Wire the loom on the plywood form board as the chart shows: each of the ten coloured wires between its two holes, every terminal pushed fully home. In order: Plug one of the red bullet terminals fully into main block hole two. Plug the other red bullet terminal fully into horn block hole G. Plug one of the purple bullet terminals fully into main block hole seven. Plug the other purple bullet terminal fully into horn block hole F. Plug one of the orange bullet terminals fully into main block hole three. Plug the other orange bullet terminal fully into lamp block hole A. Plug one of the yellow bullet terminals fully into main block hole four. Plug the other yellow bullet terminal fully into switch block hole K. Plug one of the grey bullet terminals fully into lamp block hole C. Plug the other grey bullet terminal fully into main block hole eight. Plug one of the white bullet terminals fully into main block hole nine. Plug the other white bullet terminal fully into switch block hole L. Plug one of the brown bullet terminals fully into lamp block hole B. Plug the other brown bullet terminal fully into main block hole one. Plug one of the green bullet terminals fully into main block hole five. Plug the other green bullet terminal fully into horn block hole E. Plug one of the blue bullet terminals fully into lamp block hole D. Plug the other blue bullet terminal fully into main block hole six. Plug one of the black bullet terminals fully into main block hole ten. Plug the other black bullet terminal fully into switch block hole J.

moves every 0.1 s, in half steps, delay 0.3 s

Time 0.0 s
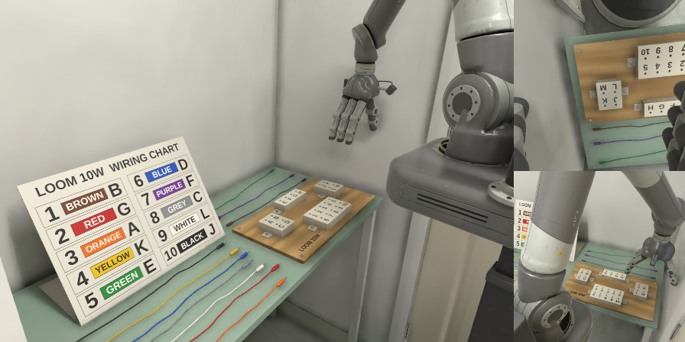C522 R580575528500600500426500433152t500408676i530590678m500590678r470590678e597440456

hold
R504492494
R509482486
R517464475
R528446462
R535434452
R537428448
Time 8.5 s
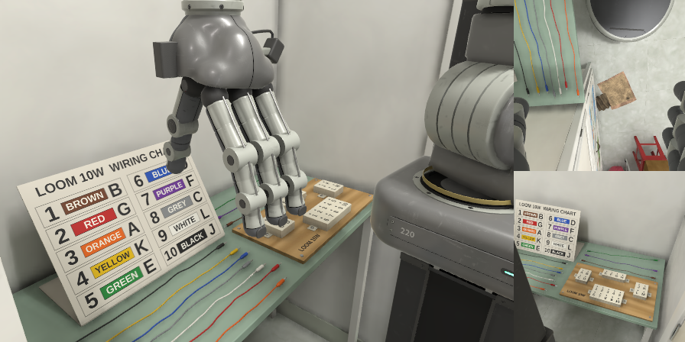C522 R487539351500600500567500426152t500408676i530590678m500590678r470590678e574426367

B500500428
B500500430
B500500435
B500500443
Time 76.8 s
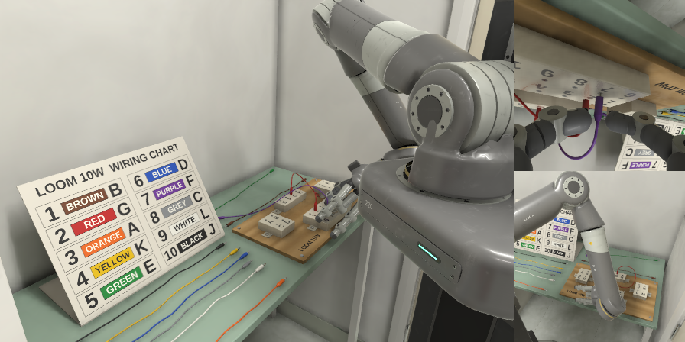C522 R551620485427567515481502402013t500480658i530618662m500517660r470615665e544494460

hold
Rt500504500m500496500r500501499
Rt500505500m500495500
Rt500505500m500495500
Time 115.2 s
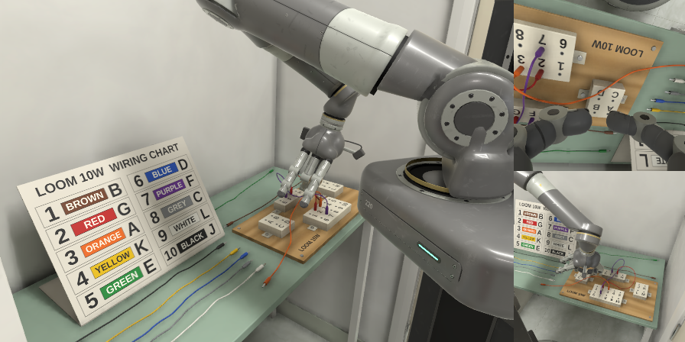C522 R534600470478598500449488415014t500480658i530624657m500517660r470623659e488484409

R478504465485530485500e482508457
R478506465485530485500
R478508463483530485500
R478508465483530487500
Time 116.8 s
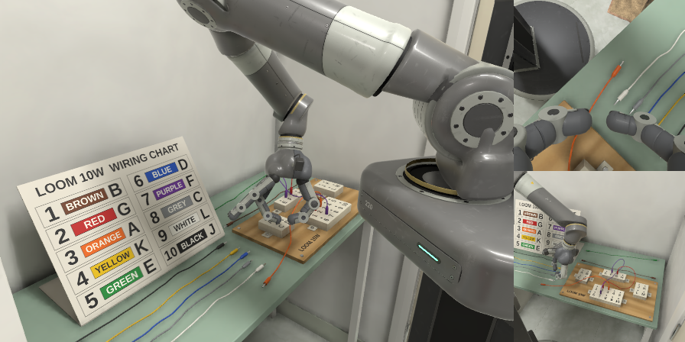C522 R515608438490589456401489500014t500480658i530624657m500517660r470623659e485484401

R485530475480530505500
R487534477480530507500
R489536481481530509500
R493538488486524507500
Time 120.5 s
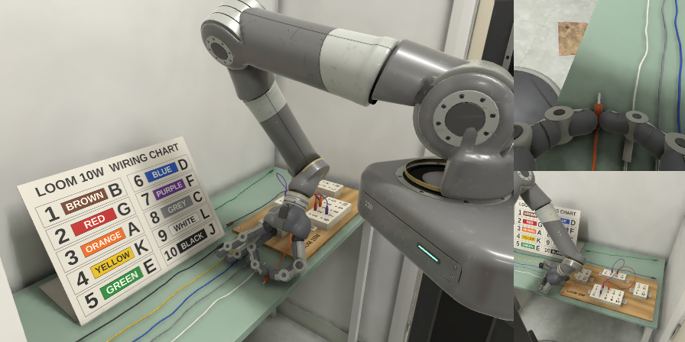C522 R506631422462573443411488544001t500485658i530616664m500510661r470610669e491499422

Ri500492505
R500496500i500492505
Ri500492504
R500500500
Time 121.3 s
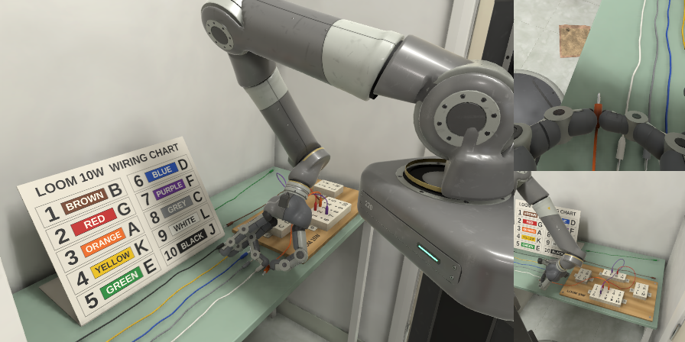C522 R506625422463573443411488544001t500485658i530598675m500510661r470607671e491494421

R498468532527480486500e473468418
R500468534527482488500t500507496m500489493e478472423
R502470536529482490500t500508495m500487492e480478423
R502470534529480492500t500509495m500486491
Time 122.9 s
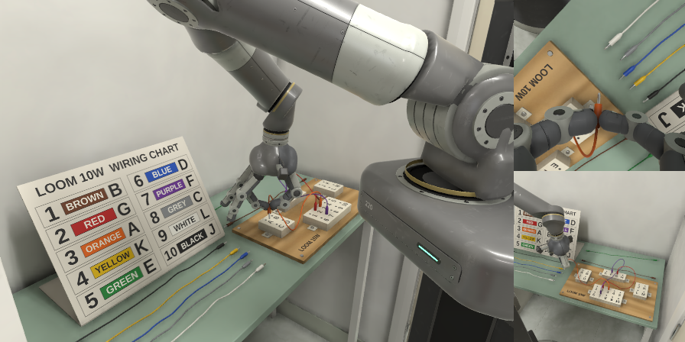C522 R507602453493599510402495483001t500485658i530595676m500510661r470606672e480484366

R502492542532480506500
R501500544530478508500t500507496m500489493
R502510542529480510500t500508495i500501499m500487492
R502522538529480512500t500509495m500486491
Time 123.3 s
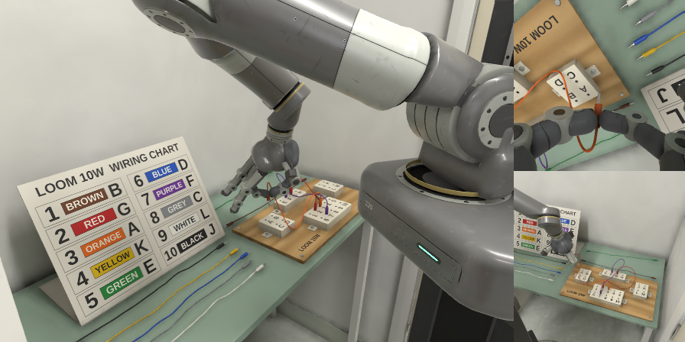C522 R507598463486594530405496468001t500485658i530594677m500510661r470603673e478489363

R502532530527478512500t500510494m500484490
R503538522527478514500t500511493m500482488e480578537
R501544514527480516500e484580539
R502548506527478516500
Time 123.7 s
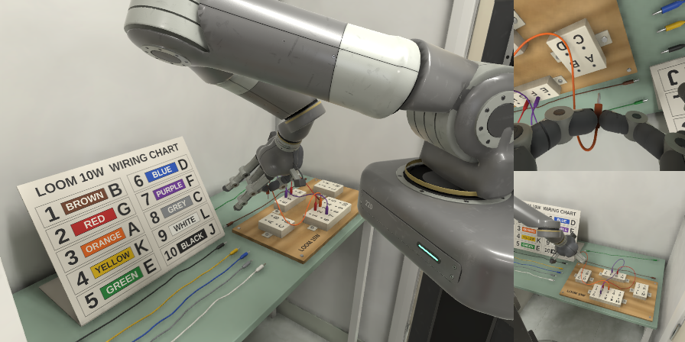C522 R507601472474585546412498453001t500485658i530594676m500510661r470603673e475499369

R502544502525480515500
R502528500515488511500
R500512498506494504500
Rt500508495i500499501m500487492
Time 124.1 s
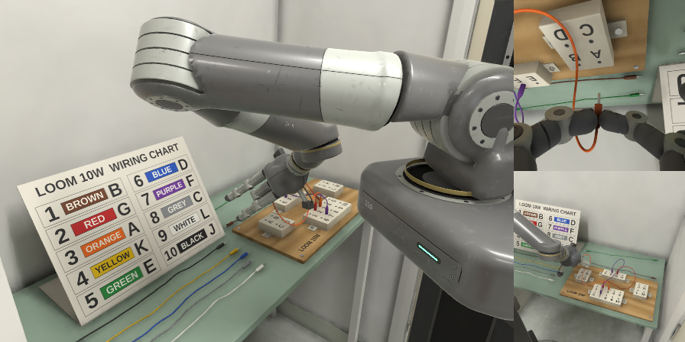C522 R507610475458571557420501439001t500486658i530595676m500510661r470603673e473515379

Rt500505497m500491495r500504497
R500500500
Rr500505497
R500506500
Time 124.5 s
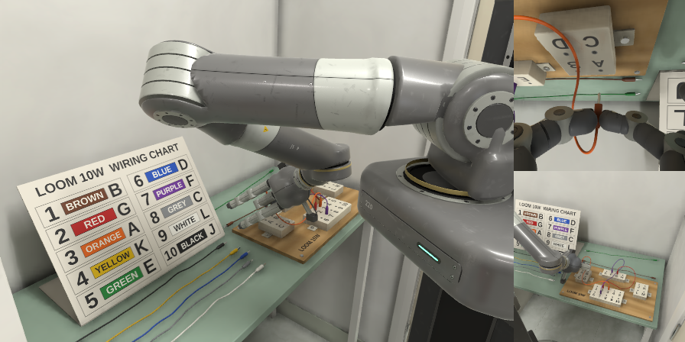C522 R507612475453566558423502436001t500485658i530595676m500510661r470603673e473518381

R500518500
R500526498500502500500
R500528498
R500522500
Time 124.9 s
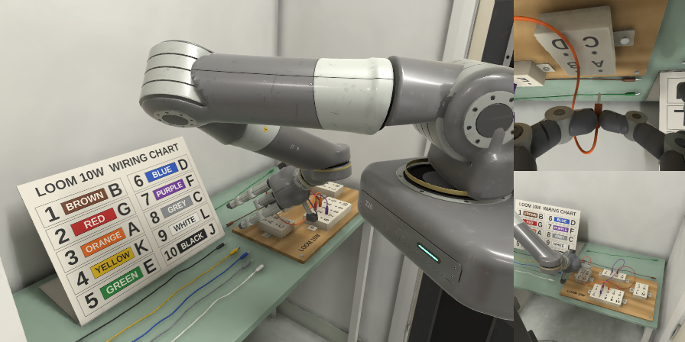C522 R507613475453566558423501436001t500485658i530594677m500510661r470606672e473519382

R502516500
R502510500
R500506500
R500506500
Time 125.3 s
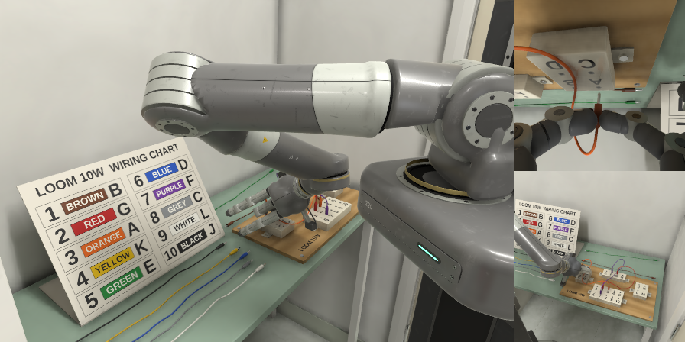C522 R507619475453566558422501437001t500485658i530594677m500510661r470607671e473522383

R500506500
hold
Rt500506496i500501499
Rt500507496m500489493
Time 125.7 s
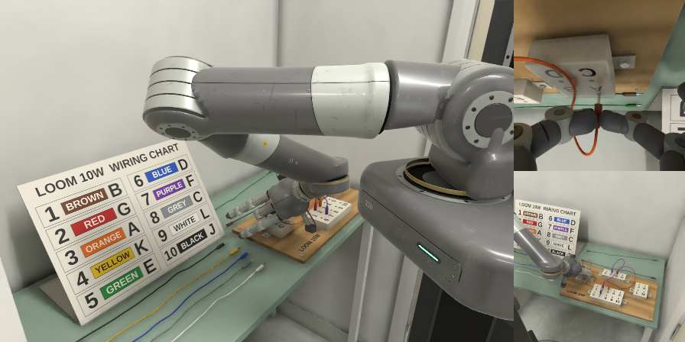C522 R507620475453566559422501437001t500485658i530594677m500510661r470607671e473523383

Rt500508495m500487492
Rt500509494m500486491
R500502500t500515490i500503499m500477483r500502498
R500504500t500522484i500504499m500467472
R498506500t500524482i500502499m500465469r500502499
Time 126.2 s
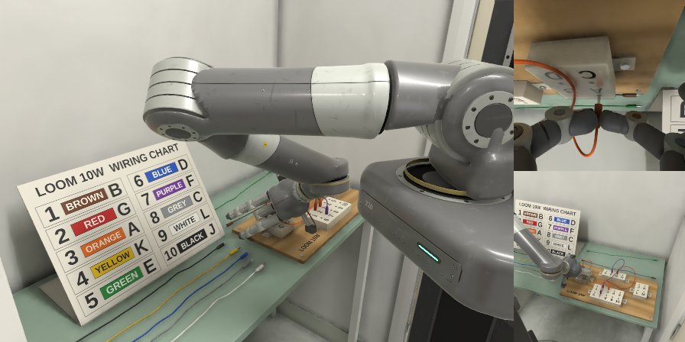C522 R507620475453566558422501437001t500485658i530595676m500510661r470607671e473523383

R498506500i500499500m500464469r500503498
R498508500i500497501
R498510500
R498510500500500500500m500463469r500502498
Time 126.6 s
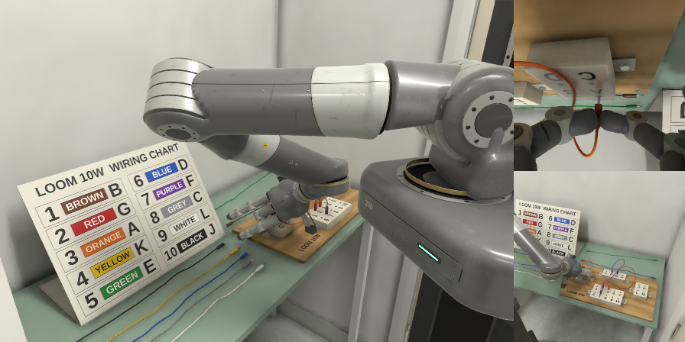C522 R507621475453566559422501437001t500486658i530597675m500510661r470606672e473524383

R498508500
hold
R498510500
R498512500
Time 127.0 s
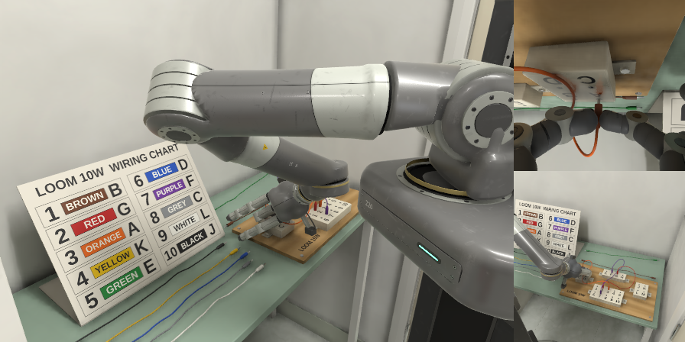C522 R507622475453566559422502437001t500486658i530595676m500510661r470603673e473524383

R498512500
R498514500
R498516500
R500516500
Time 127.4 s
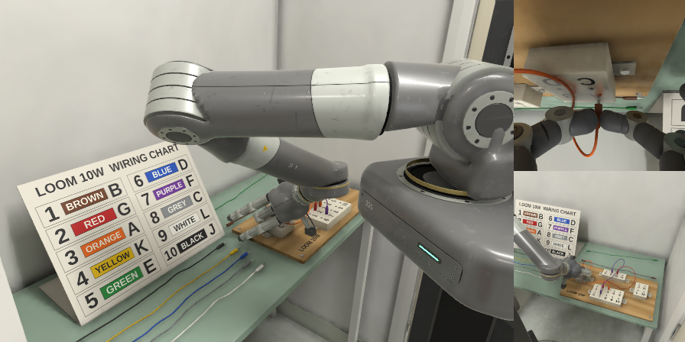C522 R507622475453566559422502437001t500486658i530595676m500510661r470602674e473525383

R500512500
hold
Rt500525481m500463468
hold
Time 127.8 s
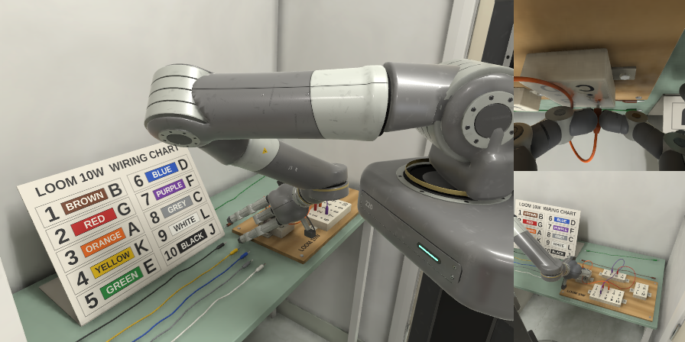C522 R507624475453566559422501437001t500486659i530595676m500510661r470602674e473526383

hold
Rm500463469r500506497
R500502500t500519486i500507497m500472478r500509494
Rt500506495i500520489m500491492r500515489
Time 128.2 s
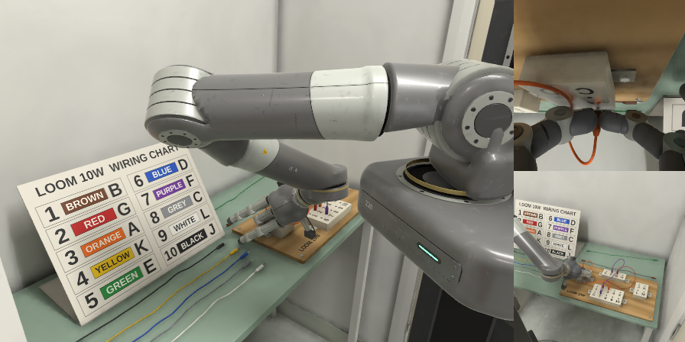C522 R507624475453566559422501437001t500486659i530595676m500510661r470602674e473526383

R500500500t500496499m500506498r500518486
R498496502t500495499i500518488m500508499r500515488
R498492502t500494499i500513490m500509500
R496488504t500496500i500510492m500505501
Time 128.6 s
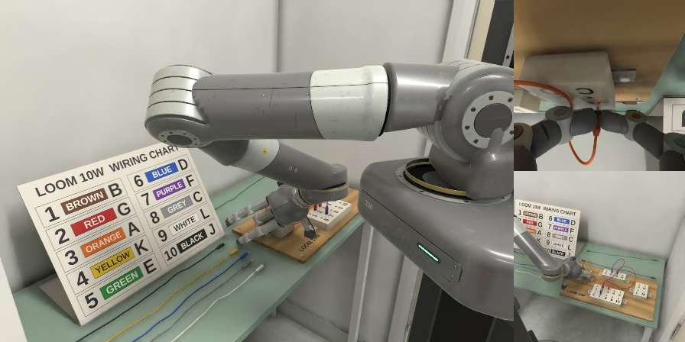C522 R507624475453566559422501437002t500485658i530611668m500510660r470615665e473526383

R496484508t500499500
R496484508
R498490504i500501499m500499500e500498496
Re500504496
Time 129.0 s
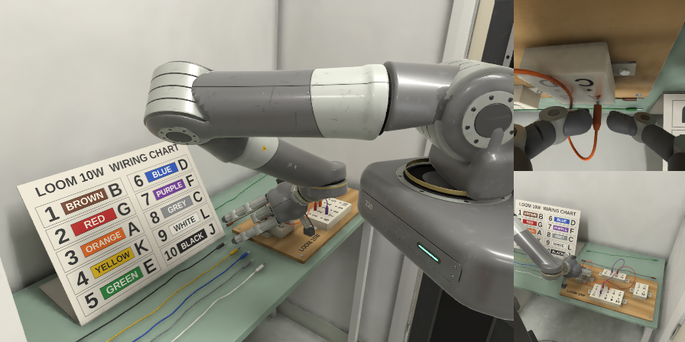C522 R506622476453566559422501437014t500480658i530624658m500518660r470624657e473524383

R500498500
hold
Ri500502498
Rt500504500i500502498m500496500
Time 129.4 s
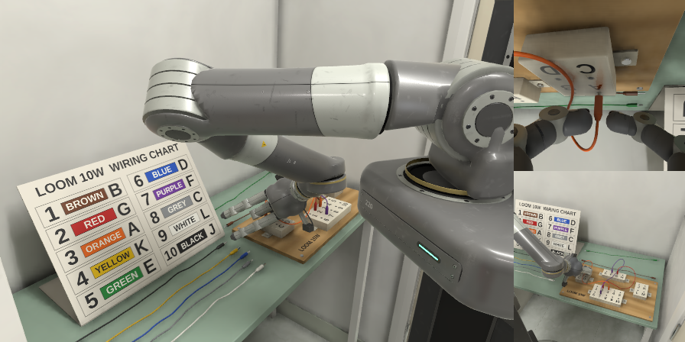C522 R506620477453566559422501437013t500481658i530623658m500517660r470624657e473523382

Rt500505500
Rm500495500
Rt500504500i500502498m500495500
Rt500504500m500495500
Rt500498500m500495500
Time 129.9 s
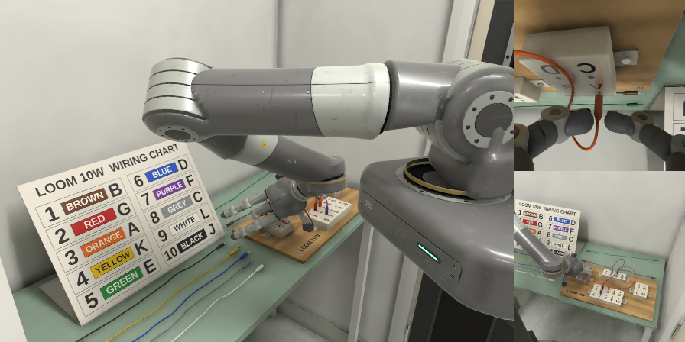C522 R506620477453566559422501437007t500484658i530623659m500514660r470624657e473523382

Rt500506496i500501499m500490494r500497502
Rt500513492i500497502m500479486r500493506
R500502502t500520487i500494505m500472478r500493506
R500504502i500492506m500472479r500492506
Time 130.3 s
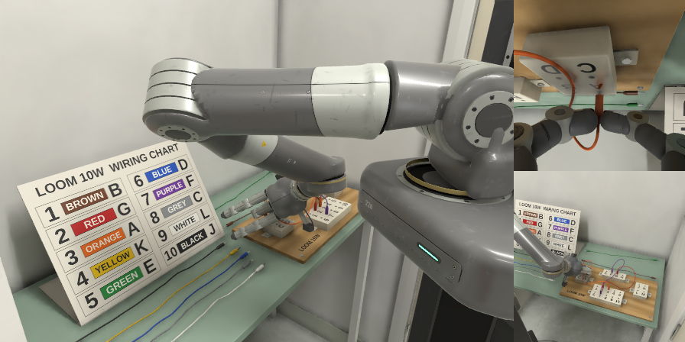C522 R506620477453566559422501437002t500485658i530622659m500510661r470624657e473523382

R500508502i500494504r500492506
R500512500i500496503r500492506
R500516500i500499501r500492505
R500518498i500501499r500492505
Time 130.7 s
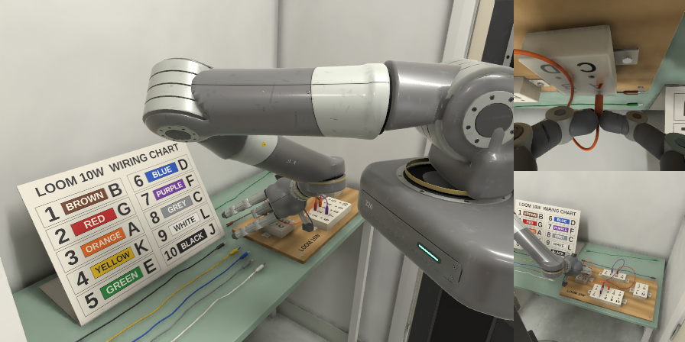C522 R506620477453566559422501437000t500486658i530612667m500510660r470615664e473524383

R500522496r500492505
R500524498t500518489r500492505
R498524498i500497502r500493504
R498520498i500495503r500496502
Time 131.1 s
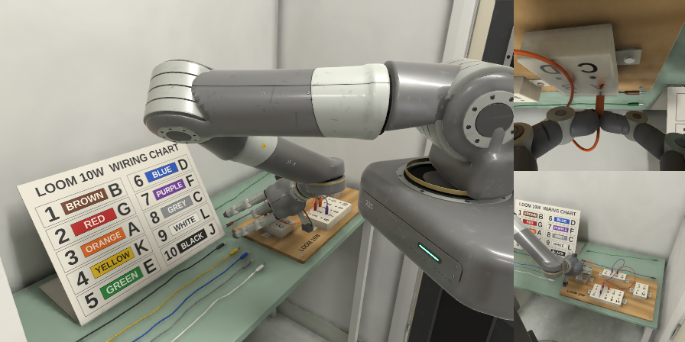C522 R505621478453565559422502437000t500487657i530608670m500510659r470606671e473524383

hold
Ri500498501r500498501
Ri500498501
hold
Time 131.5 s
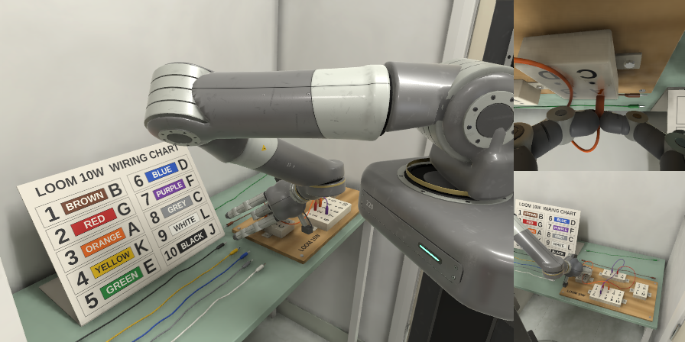C522 R505622478453565559422502437000t500487656i530605672m500510659r470599675e473525383

Re504486526
Ri500498501r500499500e509462549
Re513456555
Re517456557
Ri500498501r500498500e521458559
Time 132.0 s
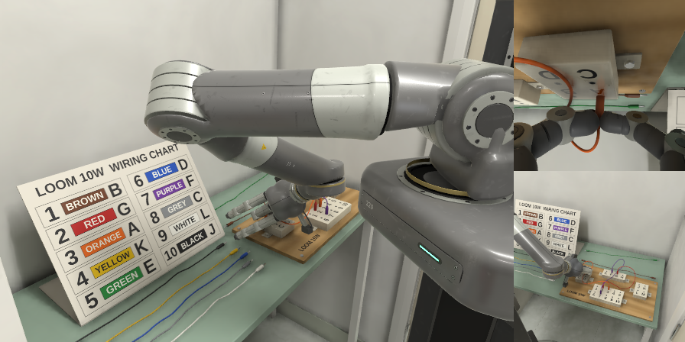C522 R505622478453565560422502437000t500487656i530602673m500510659r470597676e474520388

Re525458562
Re527462560
Re531466560
Re533464560
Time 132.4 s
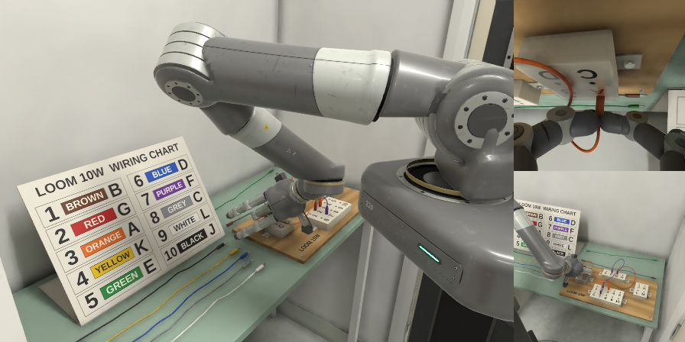C522 R505622478453566560422502437000t500488656i530600674m500510659r470595676e478508399

Re535470558
Re537476556
R498518498t500517490i500499500m500472481e539478554
R498510498t500513493i500505497m500478486r500507497e528482536
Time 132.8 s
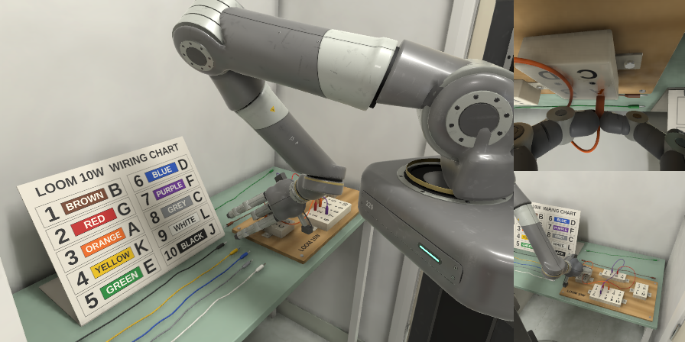C522 R505622478454566559422502437000t500487656i530600675m500510659r470594676e484498411

R500502500t500503498i500514491m500493495r500516492
R500500500t500495501i500522486m500505500r500522487
R498500502t500493501i500519486m500508501
R498490502t500493502i500514489m500508502r500515489
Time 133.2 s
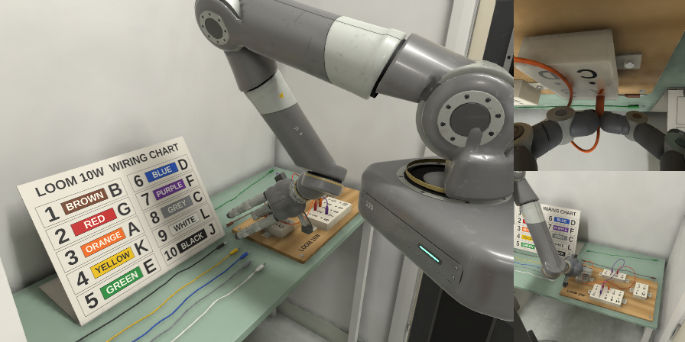C522 R506622478454566559422502437000t500487657i530601673m500510659r470598675e490492417

R498478500t500495501i500507494
R500472498498496500500t500498500m500501500r500507494
R500470500496492498500r500504497
R498470500490484493500t500501500
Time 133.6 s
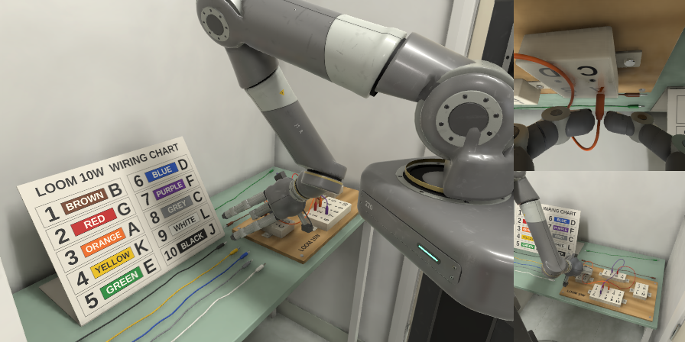C522 R505620478454566559422501437013t500481658i530623658m500517660r470619661e490489416

R498470498487476489500
R500470498485472487500
R498472498483472487500
R496472496483472485500
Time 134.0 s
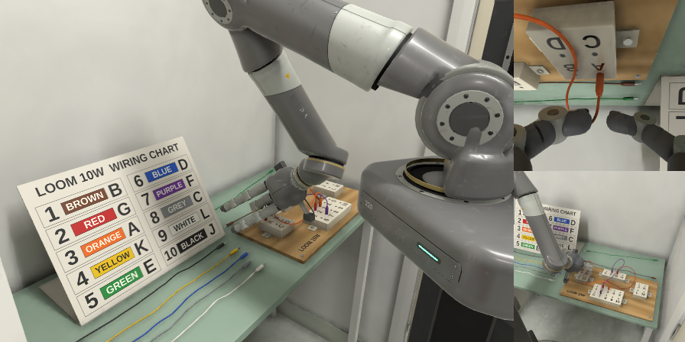C522 R505614477451571551429501430014t500480657i530625657m500517660r470625656e493481414

R496470496485470483500
R496470494487470483500
R494472492489472483500
R493474490489472483500
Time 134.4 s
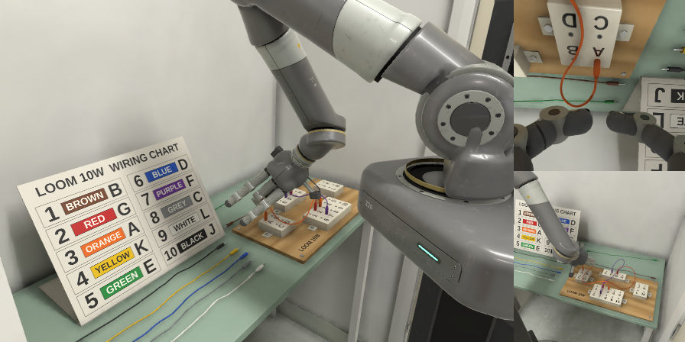C522 R504607476450581531445498416013t500481658i530625657m500517660r470625657e497472411

R493476488489470481500
R491476487489470481500
R487478485491472481500
R485484481493472480500e478506463
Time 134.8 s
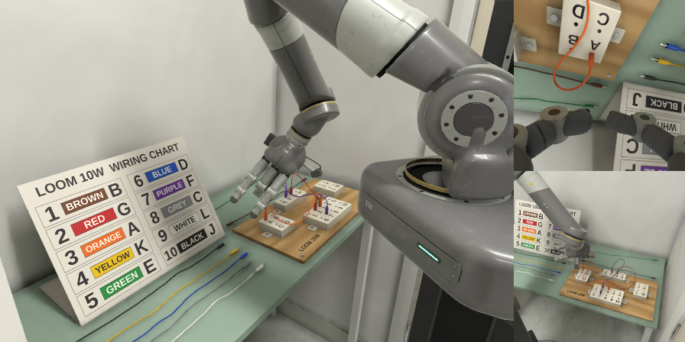C522 R504601474456589514465497406013t500481658i530625657m500517660r470625657e497468406

R485488477493470480500e474512462
R485492475495470480500
R485498477497472480500
R483502477497472480500
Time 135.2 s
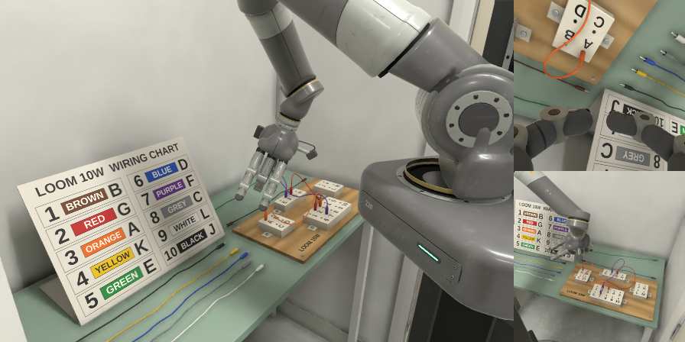C522 R501597470468595500486495401013t500481658i530625657m500517660r470625657e494468399

R483506475497470480500
R483508477499470480500
R483512477501470478500
R485514475501470478500
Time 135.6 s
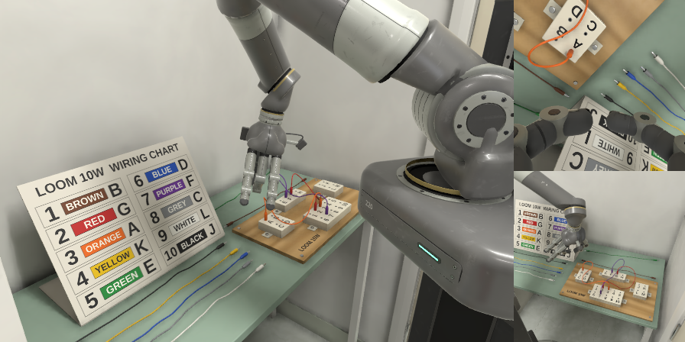C522 R498597464484598492507493401013t500481658i530625657m500517660r470625657e489472391

R485514477501470480500
R485516479503470480500
R485516479505470480500
R487518479507470480500
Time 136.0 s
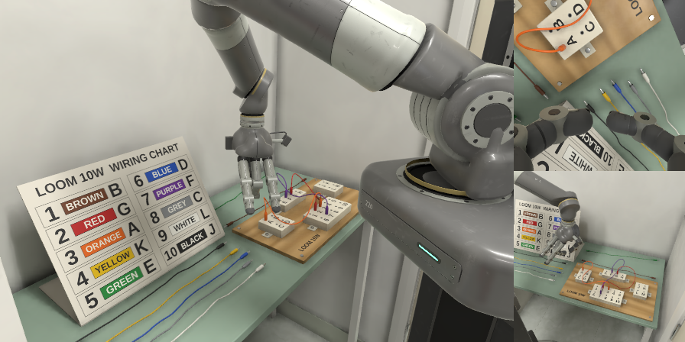C522 R495599459502600491529491405013t500481658i530625657m500517660r470625657e484478382

R489518479507470480500
R487518481509470480500
R485520481509470482500
R487520479509470482500
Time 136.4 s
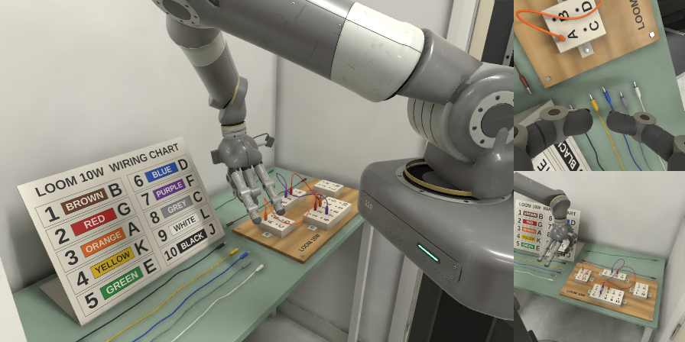C522 R493603455518598497549489413013t500481658i530625657m500517660r470625657e479486370

R489520481511470483500
R489520481513470485500
R489522481513468485500e500552424
R489522483515468485500
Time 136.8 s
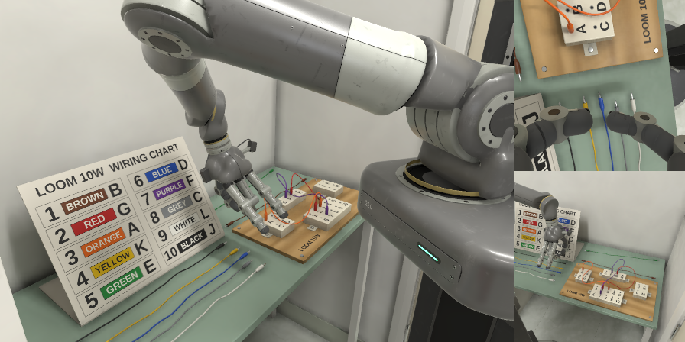C522 R490607451531595510566486426013t500481658i530625657m500517660r470625657e477495356

R489522483515470485500
R489522483515470487500
R491522483517468489500
R491524483517468489500
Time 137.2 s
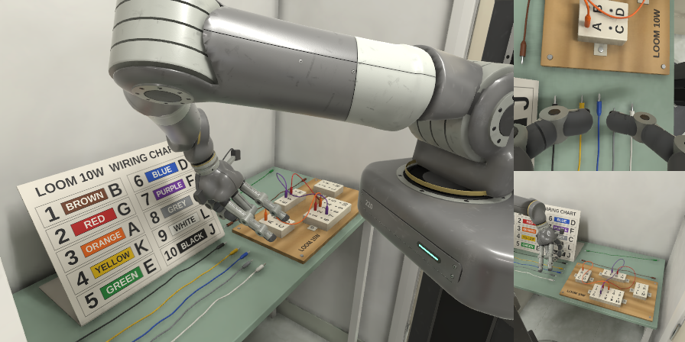C522 R488612448537589528580485442013t500481658i530625657m500517660r470625657e478506340

R491524483517468489500
R491524485519468489500
R491524485519470491500
R493524486514478495500
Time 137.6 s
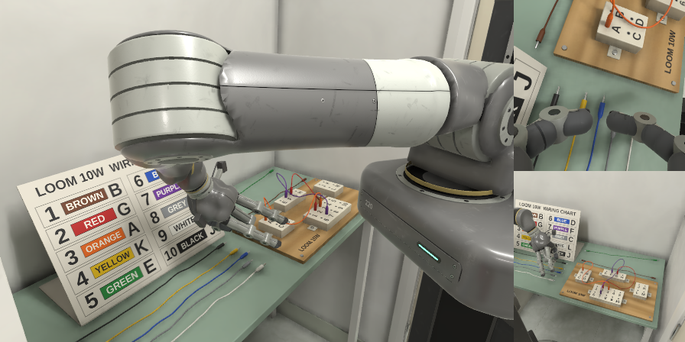C522 R486617444536581547590483461013t500481658i530625657m500517660r470625657e484517325

R493524488508488498500
R494516494
R498506498500498500500
hold
